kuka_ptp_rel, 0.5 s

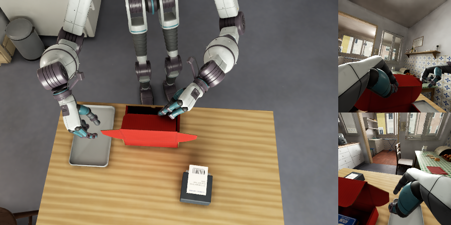R joints 22 26 14 119 41 -84 33, 633 -346 199, 16 49 -86, 95 -30 0, 16, tips 22 32 153, 23 84 154, 9 54 93. L joints 27 21 -26 114 61 -35 12, 629 -76 223, 13 -85 -51, -82 20 -54, 0, tips 16 -52 152, 26 -62 154, 8 -56 80. Torso joints 540. Camera 1110 -155 1295, -40 9 -91, 20 98 1

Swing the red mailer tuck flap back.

R: PTP_REL {A1 0.01, A2 -0.01, A3 -0.03, A4 0.06, A5 -0.04, A6 -0.03, A7 0.04}
R: GRIP(16.8)
L: PTP_REL {A1 6.60, A2 -1.52, A3 2.29, A4 5.34, A5 -6.94, A6 -20.69, A7 21.40}
